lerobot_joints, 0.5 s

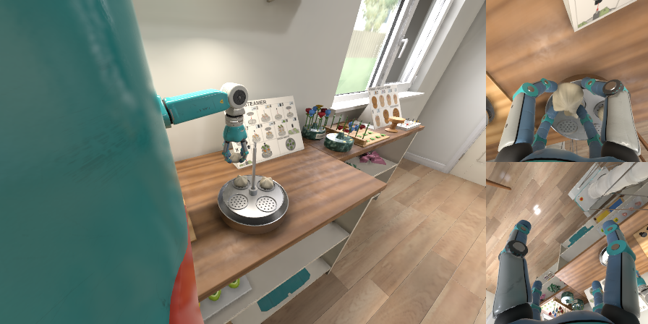R joints 92 33 -49 93 98 -115 -8, 413 -74 505, 0 0 -100, 0 100 0, 126, tips 0 -73 123, 72 0 123, 0 72 123, -72 0 123. L joints 4 48 4 91 -132 97 19, 354 541 126, -1 0 -100, 94 34 -1, 51, tips 0 37 123, 28 0 123, 0 -28 123, -28 0 123. Torso joints 611. Base. Head 60 32. Camera 121 78 428, 42 74 -53, 87 -50 0
{"right_j1.pos": 91.8, "right_j2.pos": 32.6, "right_j3.pos": -48.6, "right_j4.pos": 93.0, "right_j5.pos": 98.2, "right_j6.pos": -114.7, "right_j7.pos": -8.1, "right_grip.pos": 100, "right_thumb_x.pos": 0.0, "right_thumb_y.pos": -72.6, "right_thumb_z.pos": 123.2, "right_index_x.pos": 72.4, "right_index_y.pos": 0.0, "right_index_z.pos": 123.3, "right_middle_x.pos": 0.0, "right_middle_y.pos": 72.4, "right_middle_z.pos": 123.3, "right_ring_x.pos": -72.4, "right_ring_y.pos": 0.0, "right_ring_z.pos": 123.3, "left_j1.pos": 3.6, "left_j2.pos": 48.1, "left_j3.pos": 3.8, "left_j4.pos": 91.0, "left_j5.pos": -132.0, "left_j6.pos": 97.2, "left_j7.pos": 18.9, "left_grip.pos": 40, "left_thumb_x.pos": 0.0, "left_thumb_y.pos": 36.8, "left_thumb_z.pos": 122.9, "left_index_x.pos": 28.1, "left_index_y.pos": 0.0, "left_index_z.pos": 123.0, "left_middle_x.pos": 0.0, "left_middle_y.pos": -27.5, "left_middle_z.pos": 122.9, "left_ring_x.pos": -27.7, "left_ring_y.pos": 0.0, "left_ring_z.pos": 122.9, "t1.pos": 611.5, "forward.pos": 0.0, "left.pos": 0.0, "turn_left.pos": 0.0, "pan.pos": 60.0, "tilt.pos": 31.9}

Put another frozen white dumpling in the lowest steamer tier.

{"right_j1.pos": 91.8, "right_j2.pos": 32.6, "right_j3.pos": -48.6, "right_j4.pos": 93.0, "right_j5.pos": 98.3, "right_j6.pos": -114.7, "right_j7.pos": -8.1, "right_grip.pos": 100, "right_thumb_x.pos": 0.0, "right_thumb_y.pos": -72.5, "right_thumb_z.pos": 123.2, "right_index_x.pos": 72.3, "right_index_y.pos": 0.0, "right_index_z.pos": 123.3, "right_middle_x.pos": 0.0, "right_middle_y.pos": 72.3, "right_middle_z.pos": 123.3, "right_ring_x.pos": -72.3, "right_ring_y.pos": 0.0, "right_ring_z.pos": 123.3, "left_j1.pos": 15.4, "left_j2.pos": 46.9, "left_j3.pos": -8.2, "left_j4.pos": 86.9, "left_j5.pos": -132.2, "left_j6.pos": 96.7, "left_j7.pos": 6.0, "left_grip.pos": 39, "left_thumb_x.pos": 0.0, "left_thumb_y.pos": 36.5, "left_thumb_z.pos": 123.4, "left_index_x.pos": 26.0, "left_index_y.pos": 1.0, "left_index_z.pos": 121.9, "left_middle_x.pos": 0.0, "left_middle_y.pos": -25.8, "left_middle_z.pos": 121.8, "left_ring_x.pos": -25.0, "left_ring_y.pos": 0.0, "left_ring_z.pos": 122.6, "t1.pos": 611.5, "forward.pos": 0.0, "left.pos": 0.0, "turn_left.pos": 0.0, "pan.pos": 59.9, "tilt.pos": 31.9}
